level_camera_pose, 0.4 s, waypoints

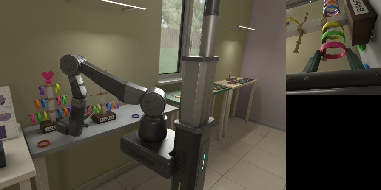R -360 424 1092, 29 -8 96, -9 99 11, 60. Base. Camera 522, 1 27 96, 100 -3 0
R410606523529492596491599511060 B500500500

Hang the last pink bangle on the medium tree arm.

R410606523529492595491599511076
